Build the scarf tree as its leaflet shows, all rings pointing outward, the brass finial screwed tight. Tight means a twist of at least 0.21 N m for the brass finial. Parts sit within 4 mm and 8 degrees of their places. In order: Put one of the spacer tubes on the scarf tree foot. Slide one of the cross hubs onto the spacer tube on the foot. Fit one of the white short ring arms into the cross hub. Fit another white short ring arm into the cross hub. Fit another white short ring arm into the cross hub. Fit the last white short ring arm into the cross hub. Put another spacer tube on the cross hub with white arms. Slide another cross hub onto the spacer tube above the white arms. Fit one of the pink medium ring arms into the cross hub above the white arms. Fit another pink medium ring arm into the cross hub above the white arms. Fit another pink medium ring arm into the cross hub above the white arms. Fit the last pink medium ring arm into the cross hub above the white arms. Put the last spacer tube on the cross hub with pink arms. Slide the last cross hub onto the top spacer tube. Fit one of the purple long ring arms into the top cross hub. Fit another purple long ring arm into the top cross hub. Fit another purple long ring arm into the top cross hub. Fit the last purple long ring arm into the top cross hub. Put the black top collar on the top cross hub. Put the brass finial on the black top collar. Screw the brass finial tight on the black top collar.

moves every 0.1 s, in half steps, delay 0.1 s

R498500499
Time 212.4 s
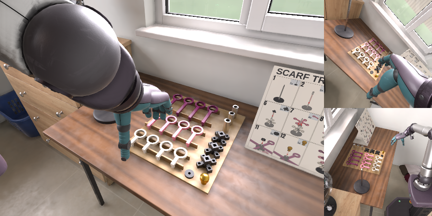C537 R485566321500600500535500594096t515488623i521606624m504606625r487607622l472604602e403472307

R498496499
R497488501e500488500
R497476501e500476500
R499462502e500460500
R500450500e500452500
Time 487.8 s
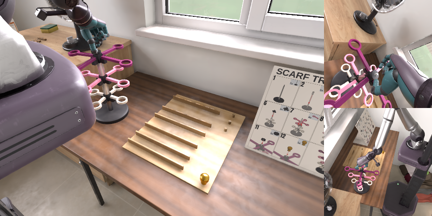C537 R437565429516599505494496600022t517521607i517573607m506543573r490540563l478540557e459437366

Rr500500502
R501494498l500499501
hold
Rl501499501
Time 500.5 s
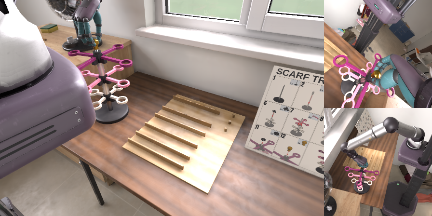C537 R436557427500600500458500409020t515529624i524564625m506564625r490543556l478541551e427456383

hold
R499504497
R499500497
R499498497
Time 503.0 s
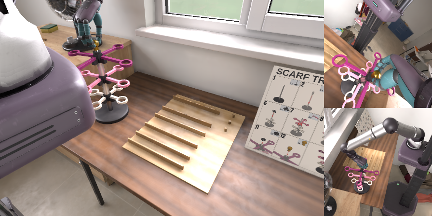C537 R436558428500600499453499412020t514529624i523564625m507564625r490543556l478541551e428457384

R502500496500602500500
R500500496500614500500
R500500496500622500500
R499500497502624501500
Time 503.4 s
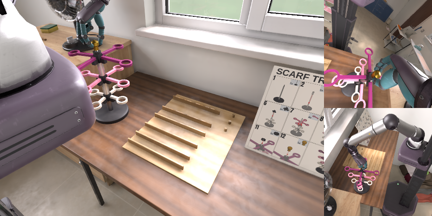C537 R436558428500600500415500447020t514529624i524564625m506565625r490543556l478541551e432452381

R501500498502624501500
R501500498500624500500
R501500498500624500500
R500500496500622500500
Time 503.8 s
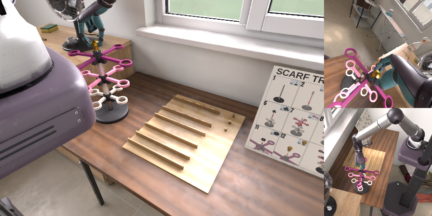C537 R436558428500600500401500516020t515529624i524564625m506564625r490543556l478541551e433443374

R500500496502622501500
R500500496501622498500
R501500498501622498500
R501500498501622498500e440478451
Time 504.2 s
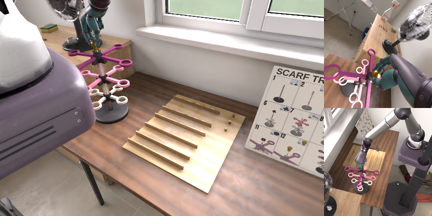C537 R436558428499600500436499577020t516528624i524564625m506564625r490543556l478541551e430435365

R502500496500622500500
R502500496500622500500
R502500496500622500500
R500500496501622498500
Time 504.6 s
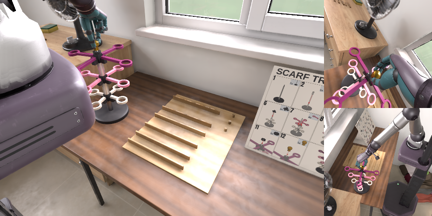C537 R436558428499600500503500600020t516528624i524564625m506564625r490543556l478541551e418432357

R499500497501622498500e370554469
R501500498499622497500
R501500498499622497500t500513496
R501500498499622497500
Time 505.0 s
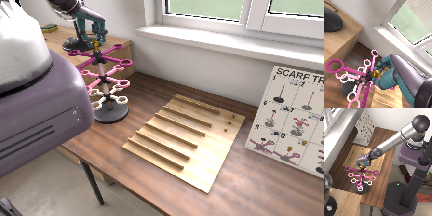C537 R436558427499600500568500574020t516529624i524564625m506564625r490543556l478541551e397439351

R501500498499622497500
R501500498500620500500
R501500498500620500500
R503500499499620502500
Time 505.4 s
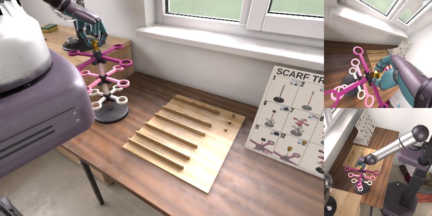C537 R435558427500600501599500511020t515528624i524564625m506564625r490543556l478541551e389449356

R503500499497622501500
R503500499497622501500
R501500498497616501500
R502500496499606502500
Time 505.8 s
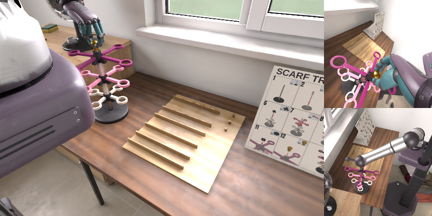C537 R435558428500600500582500443020t515528624i524564625m506564625r490543556l478541551e392460368

R502500496499584502500
R502500496499560502500
R502500496500532500500
hold
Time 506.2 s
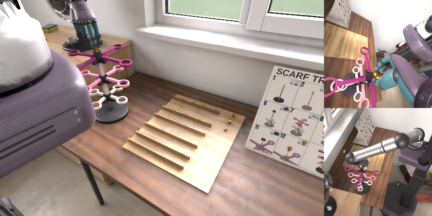C537 R436558428500600500542499409020t514528624i524563625m506564625r490543556l478541551e399466377

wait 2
Rt502511498i499495499m500496499
Rt501504500i500498500m500499500
Rt500499500i500501500m500501500
Rt500497500i500503500m500503500
R501500498t500496500i500504500m500504500
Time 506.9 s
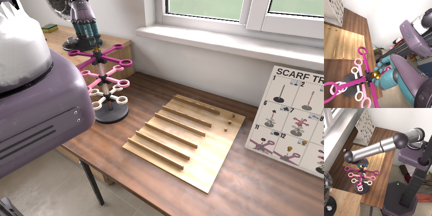C537 R436558427500600500536500407022t514527625i524564625m506564625r490543556l478541551e400466378

hold
Rt500499500i500502500m500503500r500499501l500500501
Ri500502500r500498504l500500503
Rt501500500l500499503
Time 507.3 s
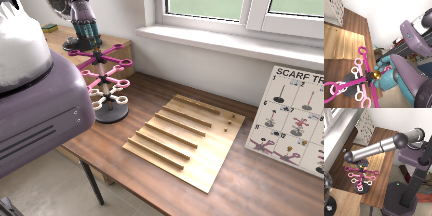C537 R436558428500600500536500407030t514524625i524568625m506568625r490543556l478541551e400466378

Rr500498506l501498505
Rr500500504l500499503
R500498496500488500500r500500503l500500503
R500498496500470500500m500501500r500500502l500500502
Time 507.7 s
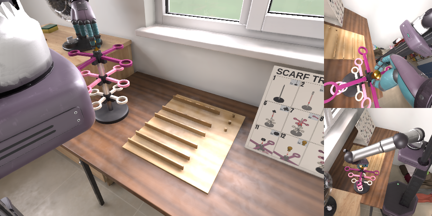C537 R436558428500600500537500407031t515523625i524569625m506569625r490541562l478540556e400466378

R499498497500440500500r500500502
R499498497502414501500r500500502e453476451
R499498497500392500500r500500502l501500501
R500498496500380500500
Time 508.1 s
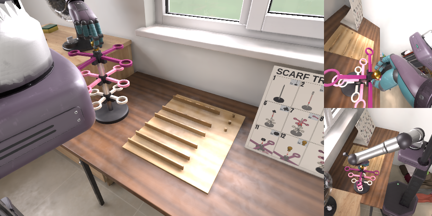C537 R436558428500600500567500425031t515523625i524569625m506570625r490541565l478540558e396464374

R499496497501372498500l500500501
R499498497501370498500
R499498497501370498500
R499498497501372498500
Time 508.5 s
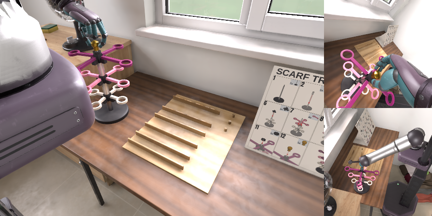C537 R436558428500600500599500489031t515523625i524569625m506570625r490541566l478540559e389455361

R501498498500372500500
R499498497500372500500
R500498496502370501500
R500498496502370501500
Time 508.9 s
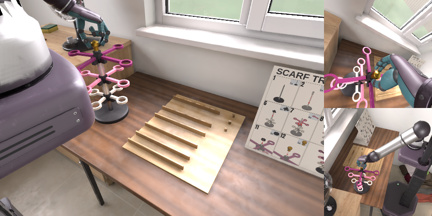C537 R436558428500600499580500559031t515523625i524569625m506570625r490541566l478540559e392444352

R500498496502370501500
R499498497502372501500e639450536
R498498499502374501500
R498496499503376504500e651476540
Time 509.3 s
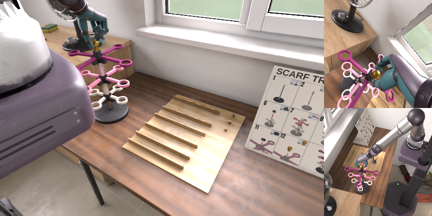C537 R436558428501600499518500598031t515523625i524569625m506570625r490541566l478540559e410434355

R498496499501374503500
R500496496501374503500e591514542
R501496494499372502500
R502498492499372502500
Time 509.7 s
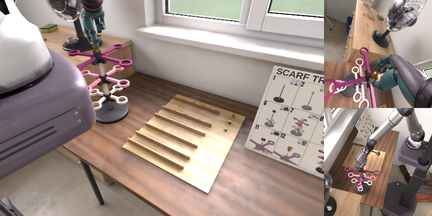C537 R435558428501600501448500585032t515523625i524569625m506570625r490541566l478540559e432432361

R504500493497372501500
R505500494497372501500t500501499
R505500494497372501500
R505498494500372500500t500501500
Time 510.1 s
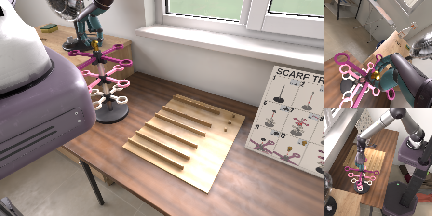C537 R435558428500600501404500527031t515523624i524569625m506570625r490541566l478540559e437439370

R505498494500372500500
R503498495500372500500
R502498496498376499500
R502500496498382499500
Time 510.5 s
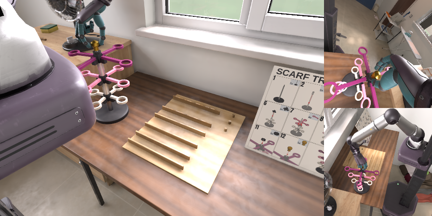C537 R435558427500600501411500454031t515524624i524569625m506570625r490541566l478540559e437448378

R504498497498406499500e462540525
R501498498498432499500e458532516
R501498498498462499500
hold
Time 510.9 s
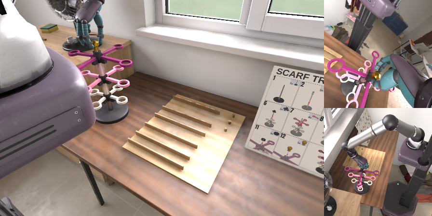C537 R436558427500600500446500416030t515524625i524569625m506570625r490541566l478540559e432454383

hold
hold
hold
Rt500505500i500495500m500495500
hold
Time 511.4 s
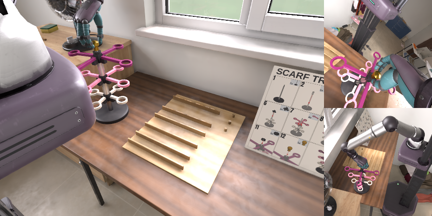C537 R436558427500600500450500413030t515524625i524569625m506570625r490541566l478540559e430456383

Rt500505500i500495500
Rt499500500i500495500m500495500
Ri500495500
Ri500495500m501500500
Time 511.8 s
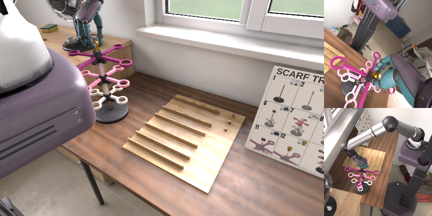C537 R436558427500600499450500413023t515526625i524563626m506565625r490541566l478540559e430456383

Rt500507498i499499499m500499499
Rt501512497i499498499m500497499r500500498l501500499
Rt501513497m500496499r500500497l501500497
Rt501511498i499496499
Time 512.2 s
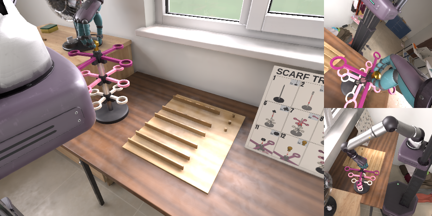C537 R436558427500600500450500413021t515527624i524563625m506564625r490541565l479540559e430456383

Rm500495498r500500497
Rr500500497l500500498
Rl501500498
Rt501511497r500500497l501501498
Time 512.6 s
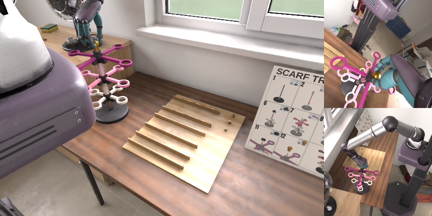C537 R436558427500600500450500413021t515527625i524562625m506564625r490540561l479540555e430456383

R500498496502506501500l500501498
R500498496502516501500t501512497i499495498r500501497l500500498
R500498496502538501500l500500498
R499498497500566500500t501513497m499494498r499501498l500501498
R497498496500590500500t502514497r499501498
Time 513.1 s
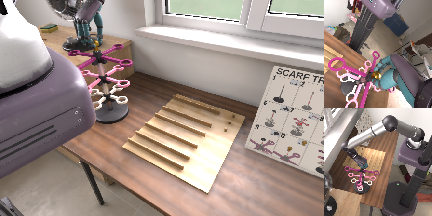C537 R436558427500600500443500418021t515527625i523562625m506564625r491541558l479540553e431455383

R497498496500608500500i499495499
R496498498500618500500r500501499l500501499
R498498499500622500500t501514496r500501499
R498498499502622501500
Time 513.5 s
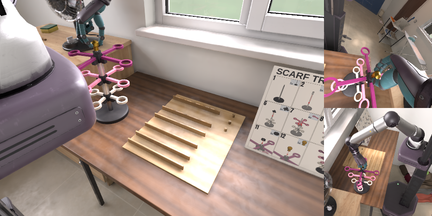C537 R435558427500600500407500462020t516528625i523562625m506564625r490542556l478542551e434449379

R498498499502622501500
R500498500502622501500
R500498500500622500500
R500498500500622500500
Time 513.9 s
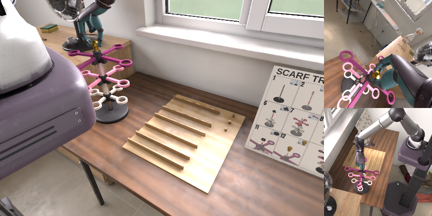C537 R435558427500600500405500533020t516528625i523562625m506564625r490543556l478542551e434440371

R500498500501622498500
R502498501503622499500e457466448
R502498501501622498500
R503498499501622498500t499514496
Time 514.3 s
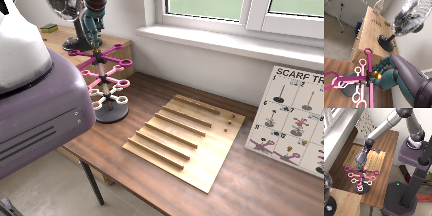C537 R435558428500600500450500587020t516527625i523562625m506563625r490543556l478542551e430433362

R503500499500622500500
R504500497501620498500
R504500497501622498500
R504498497501622498500e370554469
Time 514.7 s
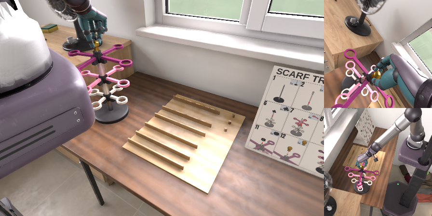C537 R435558428499600500519500598020t515527624i523562625m506563625r490543556l478542551e414433356

R505498498501622498500
R505498498501622498500
R505498498499622497500
R504500497498622499500
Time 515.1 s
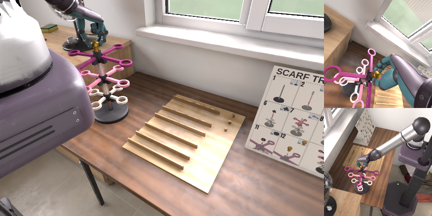C537 R436558428499600501579500562020t515528624i523562625m506564625r490543556l478542551e395442352

R505500496498622499500
R505500496497622501500
R505500496497622501500
R505500496499622502500
